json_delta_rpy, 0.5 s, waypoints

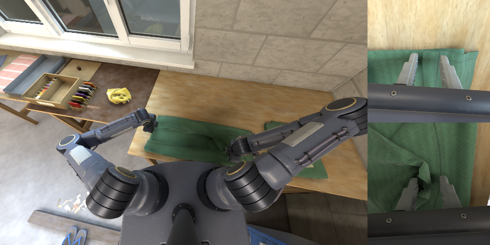R 249 -286 796, 13 -4 -99, -97 22 -13, 33. L 453 178 790, 25 -5 -97, 94 -22 26, 33. Base. Head -2 61. Camera 38 -3 1583, 48 -2 -87, -4 -100 0

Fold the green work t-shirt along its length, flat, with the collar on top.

{"right": {"position": {"x": 32.6, "y": 20.8, "z": 94.6}, "rotation": {"roll": 1.8, "pitch": 7.4, "yaw": -0.2}}, "left": {"position": {"x": -12.8, "y": 2.8, "z": 73.3}, "rotation": {"roll": 3.3, "pitch": 14.7, "yaw": 0.4}}, "base": {"forward": -0.1, "left": -0.1, "turn_left": 0.0}, "head": {"pan": -0.1, "tilt": 0.0}}
